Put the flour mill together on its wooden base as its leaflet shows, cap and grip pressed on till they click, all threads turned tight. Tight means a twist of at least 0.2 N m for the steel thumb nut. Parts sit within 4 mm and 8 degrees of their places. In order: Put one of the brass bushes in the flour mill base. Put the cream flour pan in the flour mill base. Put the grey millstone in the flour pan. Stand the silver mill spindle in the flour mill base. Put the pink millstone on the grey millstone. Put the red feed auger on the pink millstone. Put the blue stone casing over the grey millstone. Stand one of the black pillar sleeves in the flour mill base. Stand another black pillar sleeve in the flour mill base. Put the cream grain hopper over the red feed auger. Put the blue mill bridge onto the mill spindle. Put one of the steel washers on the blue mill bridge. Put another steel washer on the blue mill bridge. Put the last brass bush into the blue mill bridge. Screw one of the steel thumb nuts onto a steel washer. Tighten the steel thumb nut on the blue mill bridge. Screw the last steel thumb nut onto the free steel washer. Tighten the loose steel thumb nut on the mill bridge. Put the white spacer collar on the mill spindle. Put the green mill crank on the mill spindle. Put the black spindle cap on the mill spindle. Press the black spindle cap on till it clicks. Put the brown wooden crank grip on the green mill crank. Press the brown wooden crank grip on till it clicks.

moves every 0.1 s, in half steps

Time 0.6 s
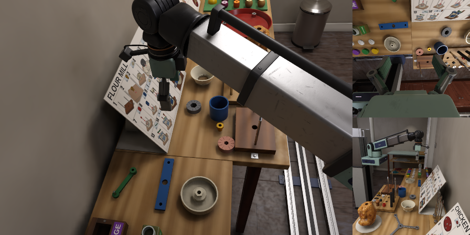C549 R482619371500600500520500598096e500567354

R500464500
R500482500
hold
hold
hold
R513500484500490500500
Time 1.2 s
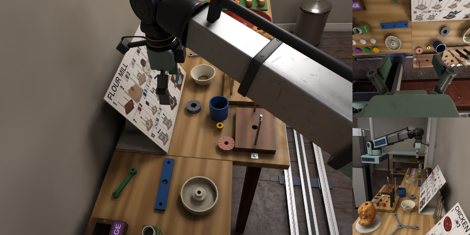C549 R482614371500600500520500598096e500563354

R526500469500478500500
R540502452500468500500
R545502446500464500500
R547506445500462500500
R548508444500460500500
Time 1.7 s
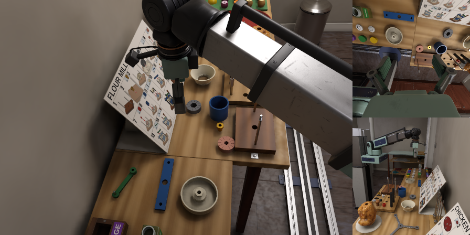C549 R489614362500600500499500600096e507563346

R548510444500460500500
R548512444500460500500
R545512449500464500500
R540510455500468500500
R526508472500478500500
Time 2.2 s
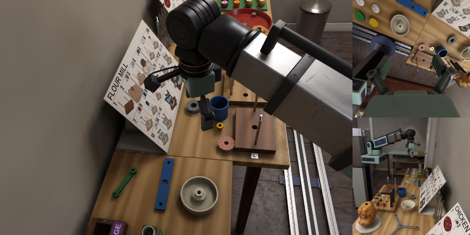C549 R499616351500600500471500596096e517566335

hold
R503502497
hold
hold
B500500497
B500500487
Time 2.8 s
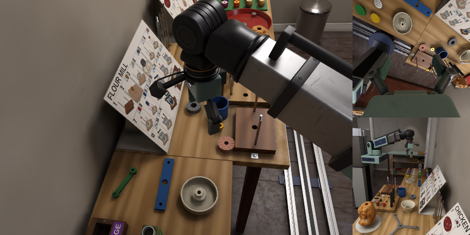C549 R501617349500600500467500594096e519566333

B500500472
B500500456
B500500443
B500500434
B500500428
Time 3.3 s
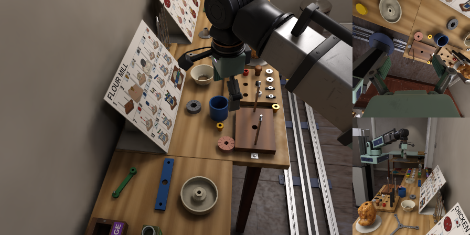C549 R518617367500600500482500598096e534566349

B500500424
B500500424
B500500427
B500500434
B500500444
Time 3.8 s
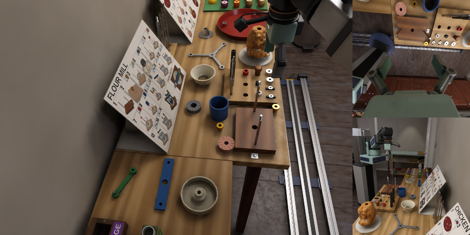C549 R552617390500600500509500600096e562566368

B500500456
B500500470
B500500486
hold
hold
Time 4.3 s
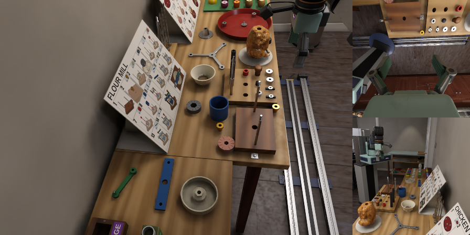C549 R566617396500600500518500598096e574566373

R485518500500514500460 B500500499
R469536500500530500460
R446560500500542500460
R432576500500546500460
R421588499500546500466
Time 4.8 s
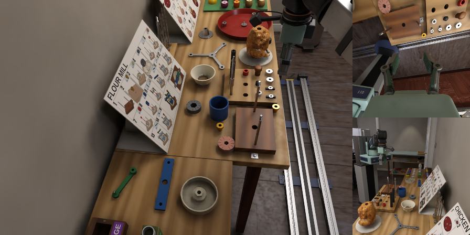C549 R559625396500600500537500593055e568573373

R417596500500546500500
R415598500500546500500
R413600499499546502500
R415602500499544502500
R415602500499544502500
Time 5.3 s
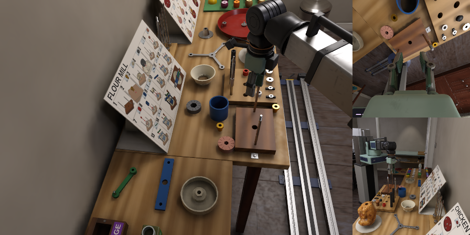C549 R543644396500600500564500577042e552591374

R415604500500544500500
R415604500500546500500
R419604501500546500500
R425602500499546502500
R440590500501542502500
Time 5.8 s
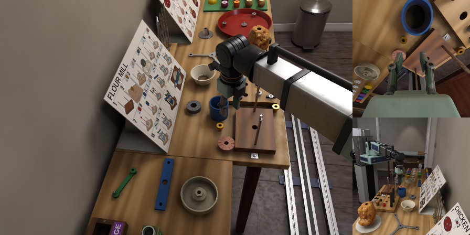C549 R523669396501600500587500549042e537610376

R456576501502536501500
R475548499500524500500
hold
hold
hold
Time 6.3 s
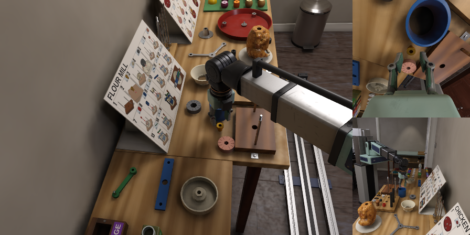C549 R517679396500600500594500534042e531618376

hold
hold
R500516500
R500532500
R498542499
R498538499
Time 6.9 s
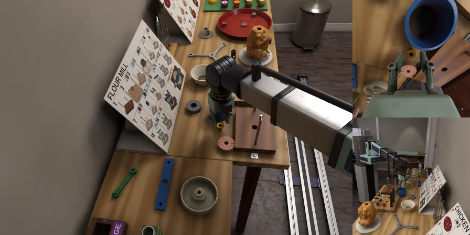C549 R517684396500600500594500534042e531622376

R501526498
hold
R500504500
hold
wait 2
R500500500502500501475
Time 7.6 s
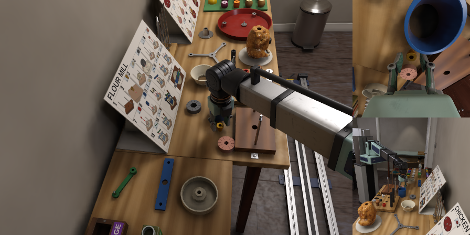C549 R517686396500600500594500534042e531625376

hold
hold
hold
hold
hold
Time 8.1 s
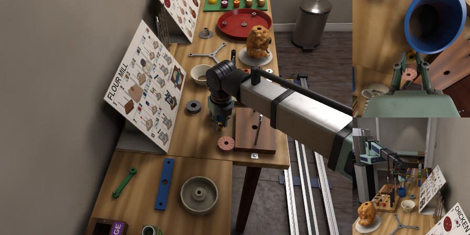C549 R517686396500600501594500534024e531625376

R500496500498500499492
R500478500
R504454499
R524434496
R550424491
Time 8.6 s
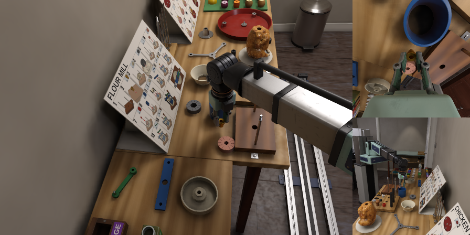C549 R519679396500600500594500534023e532620376

R583432485
R605446479
R618472478
R616498478
R590528483
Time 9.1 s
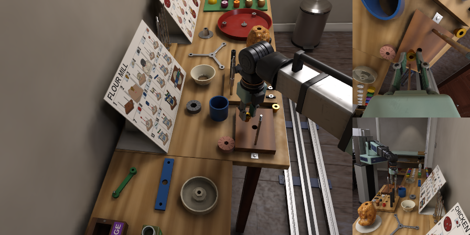C549 R541671392500600500594500534023e551611370

R559546489
R528540495
hold
hold
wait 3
R500508500
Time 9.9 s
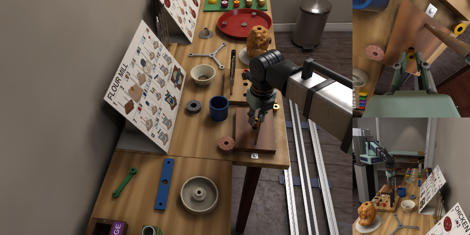C549 R547677391500600500594500534023e558616369

R500516500
R500520500
R500520500
R500526500
R499530502
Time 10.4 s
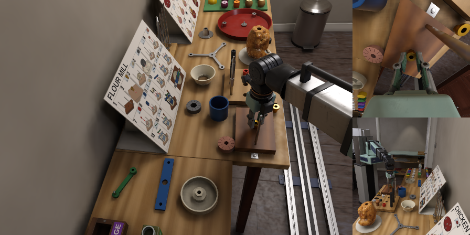C549 R547681391500600500594500534023e558619369

R499524502
hold
hold
hold
R500500500500500500534
hold
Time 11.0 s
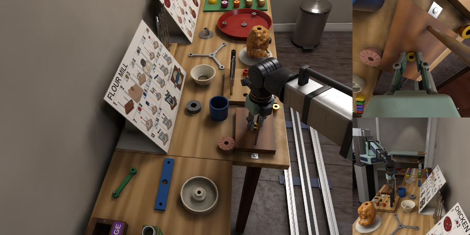C549 R547684391500600500594500534023e557622369

hold
hold
hold
hold
R500496500
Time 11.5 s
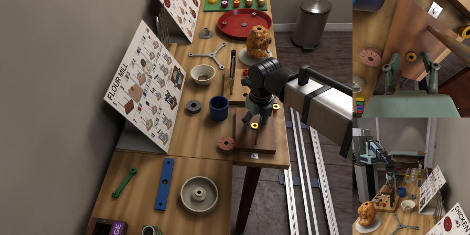C549 R547684391500600500594500534058e557622369

R500472500
R499440498
R495404495
R491382489500498500500
R482374481500496500500
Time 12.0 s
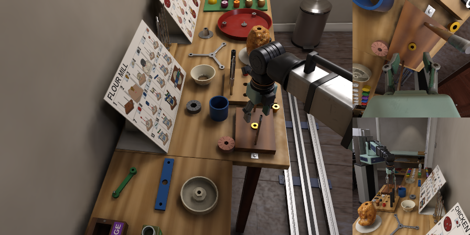C549 R546667390500600500594500534058e557611368

R473374470500494500500
R459384454500492500500
R444398439500492500500
R428424422500490500500
R416452411500490500500
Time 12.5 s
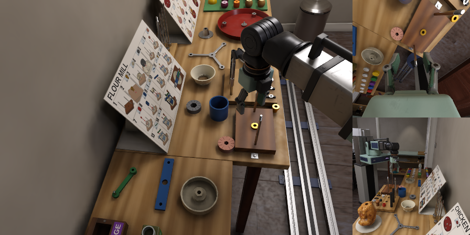C549 R537647380500600500592500539058e550591359

R410482403500488500500
R408506403500488500500
R410526403499488502500
R412542406498490501500
R415556408498490501500
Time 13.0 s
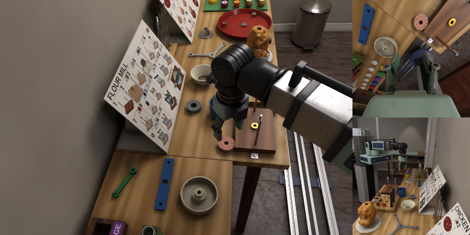C549 R516649358500600500588500547058e535592341

R418566411498490499500
R421574416499490502500
R425580419499490502500
R429586425499490502500
R436592431500490500500
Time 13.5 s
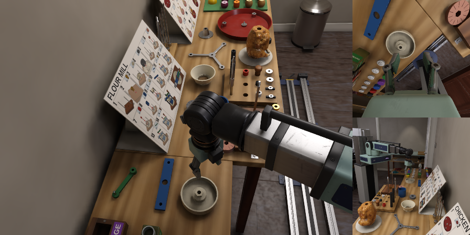C549 R500665341500600500584500554058e521605327

R450588447500492500500
R467578462499494502500
R482552481499496502500
hold
hold
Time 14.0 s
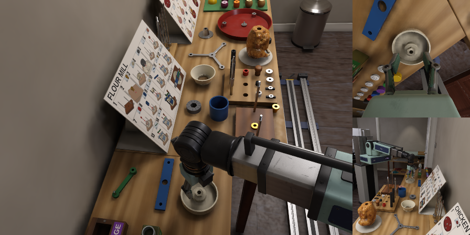C549 R494678334500600501582500557058e515617321

hold
R500500500
R500502500
R501516498
R501530498
R501544498
R500546500
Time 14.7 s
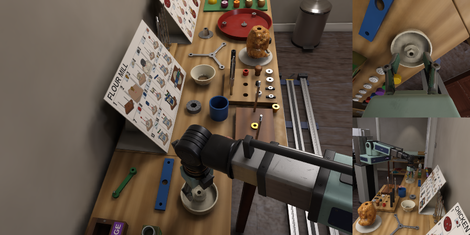C549 R494681334500600500582500557058e515620321

R500544500
R500538500
R500526500
hold
hold
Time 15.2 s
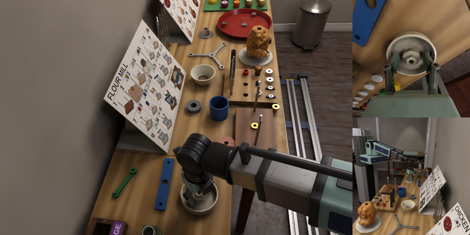C549 R494689334500600500582500557058e515626321

hold
R500500500500500500476
hold
hold
hold
hold
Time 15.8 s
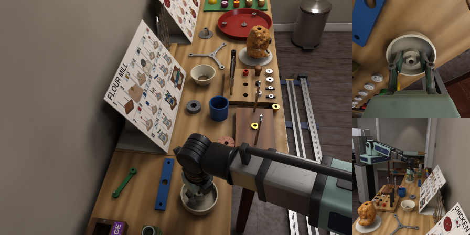C549 R494689334500600500582500557041e515626321

hold
R500496500
R499474502500500500490
R503446503
R511412511500502500500
R521390522500504500500
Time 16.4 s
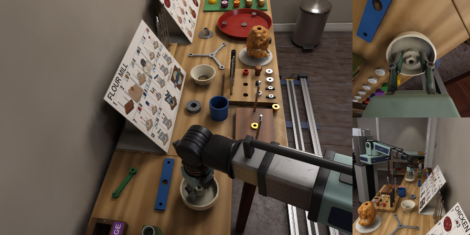C549 R495680335500600500583500556041e515620321

R534382536
R547386550500506500500
R557396559500506500500
R565406567500506500500
R569414575500506500500
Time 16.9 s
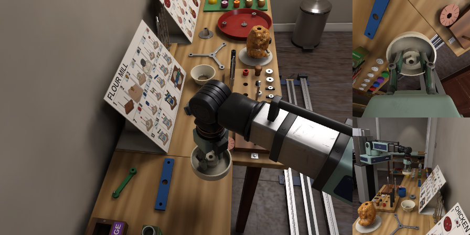C549 R504659345499600500585500553041e524601329

R574422580501506498500
R577430583501506498500
R580436586501506498500
R584444589500508500500
R585452592500508500500
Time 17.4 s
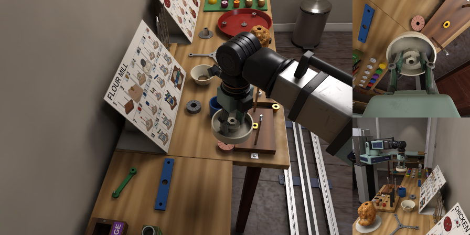C549 R522642365499600500587501549041e537589344

R588462594501508498500
R588474596502508499500
R590490597502508499500
R586510594502508501500
R574546578500508500500
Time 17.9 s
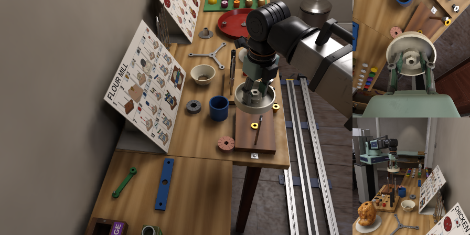C549 R541640385499600500590501543041e552585361

R555580558501508498500
R530608533
R513624514
R503628503
R500626500
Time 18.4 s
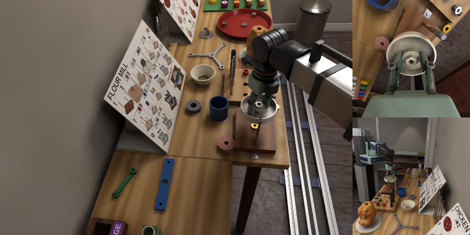C549 R547661391500600500591500541041e558603368

R500608500
R500586500
R500550500
R500522500
hold
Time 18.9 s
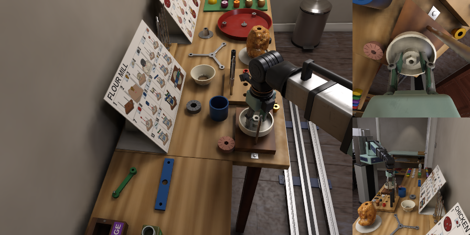C549 R547678391500600500591500541041e557617368

hold
R500506500
R500512500
R500516500
R500516500
R500516500
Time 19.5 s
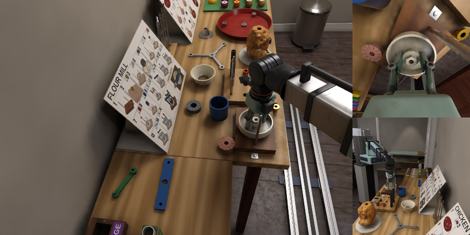C549 R547680391500600500591500541041e557619369

R500516500
R500512500
hold
hold
hold
R500500500500500500533
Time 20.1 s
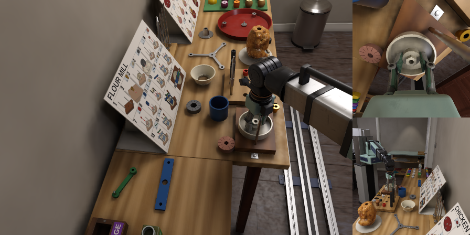C549 R547682391500600500591500541041e557621369

hold
hold
hold
hold
hold
R500486500
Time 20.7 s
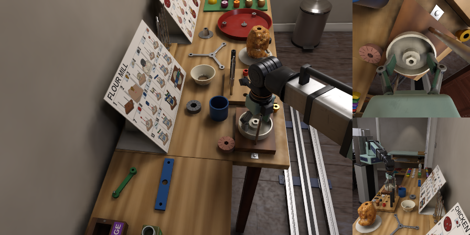C549 R547682391500600500591500541074e557621369

R500460500
R499426502
R497394503500496500500
R490374508500494500500
R482366512500490500500
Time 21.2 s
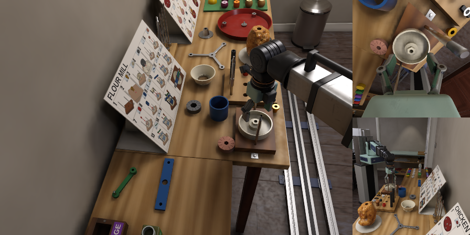C549 R546667391500600500591500542074e557608369

R468372520500488500500
R449382534500484500500
R427412548500478500500
R404452563498474499500
R394496571498472499500
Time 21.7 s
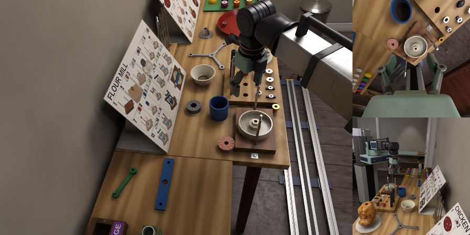C549 R535644399500600501585500553074e547589377

R389534571500474500500
R396558569500476500500
R402576563500476500500
R409586560500476500500
R414594557499478502500
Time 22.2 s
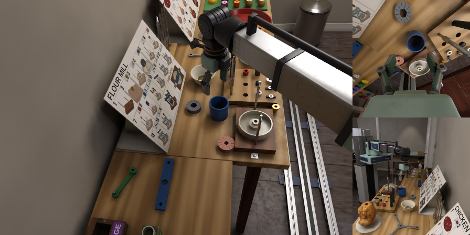C549 R513656413501600500573500568074e526599392

R419598555501478502500
R424602552499480502500
R435600542500480500500
R447590533500482500500
R467566522502486501500
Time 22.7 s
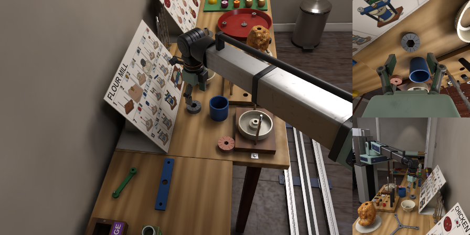C549 R498675423500600499563500578074e511617403

R485538510
hold
R500502500500498500500
hold
hold
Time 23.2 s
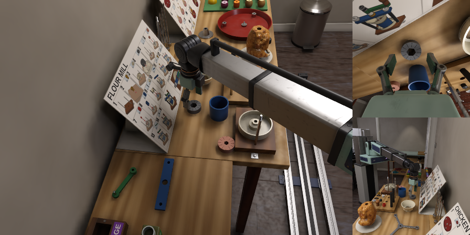C549 R495682425500600500559500581074e509621405

hold
R500518500
R501536498
R501550498
R500546500
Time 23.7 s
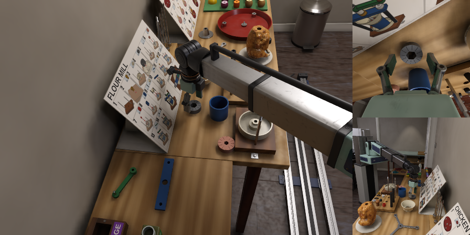C549 R495687425500600500559500581074e509625404

R500532500
hold
hold
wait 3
R500500500500500500475
hold
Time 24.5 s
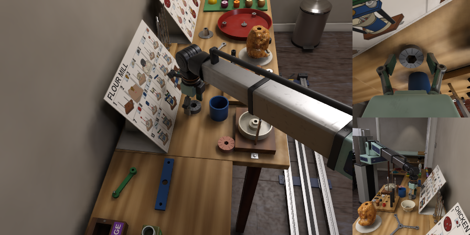C549 R495690425500600500559500581074e509629405

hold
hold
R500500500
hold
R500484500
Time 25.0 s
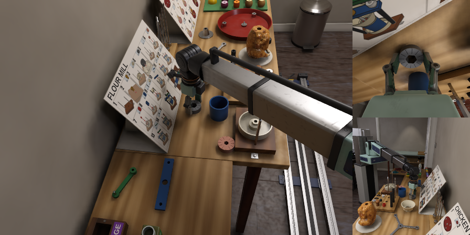C549 R495690425500600500559500581057e509629405

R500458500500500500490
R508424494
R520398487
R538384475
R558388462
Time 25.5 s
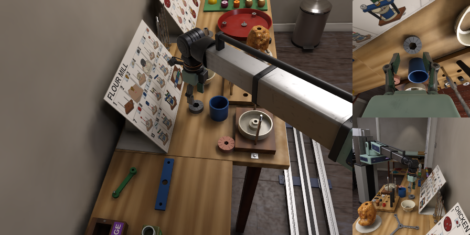C549 R499672422500600500559500581050e512615402

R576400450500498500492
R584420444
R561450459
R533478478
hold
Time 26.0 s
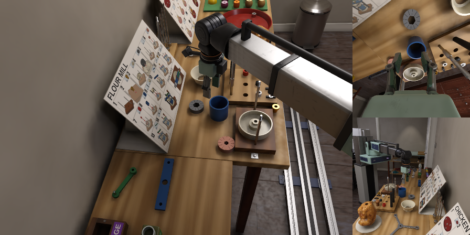C549 R512659414500600500558500582049e525602393

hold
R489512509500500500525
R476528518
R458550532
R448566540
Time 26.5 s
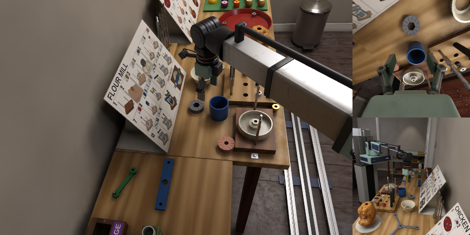C549 R508665417500600500558500582074e522605395

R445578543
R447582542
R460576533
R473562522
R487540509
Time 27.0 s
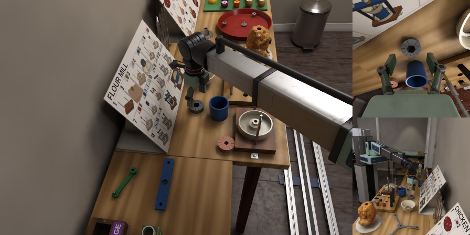C549 R499679424500600500558500582074e513619404

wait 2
R500500500
hold
R500504500
R500518500
R499536502
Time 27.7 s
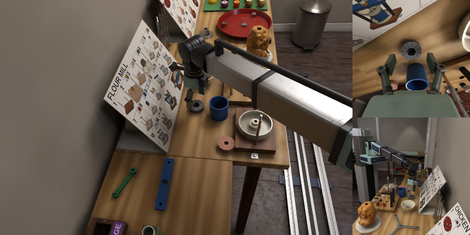C549 R498682425500600500558500582074e512622404

R499546502
R499546502
R500532500
hold
hold
